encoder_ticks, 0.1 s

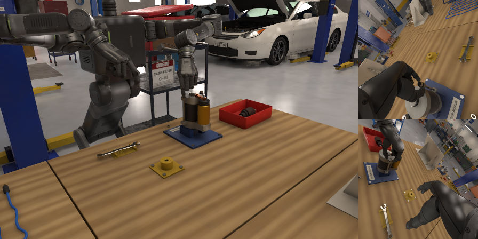R joints 126 73 -114 126 -91 58 -156, 403 -246 1082, 0 0 -100, 87 50 0, 92, tips 15 -7 124, 24 100 125, 6 100 125, -10 40 66, -22 39 59. L joints 97 32 -99 110 68 -52 43, 456 2 998, 1 -1 -100, -71 70 -1, 11, tips 16 -29 124, 15 -65 125, 7 -44 73, -10 -40 65, -22 -39 59. Torso joints 323. Base. Camera 1147 -740 1312, -64 66 -39, 72 69 -2
3484,2883,752,3479,1013,2707,278,92,15,-7,124,24,100,125,6,100,125,-10,40,66,-22,39,59,3154,2407,919,3294,2821,1456,2534,11,16,-29,124,15,-65,125,7,-44,73,-10,-40,65,-22,-39,59,323,0,0,2048

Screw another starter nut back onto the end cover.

3483,2883,751,3479,1012,2706,278,92,15,-7,124,24,100,125,6,100,125,-10,40,65,-21,39,60,3161,2350,916,3328,2689,1281,2888,10,16,-28,124,15,-65,125,7,-44,74,-10,-40,66,-21,-39,59,323,0,0,2048
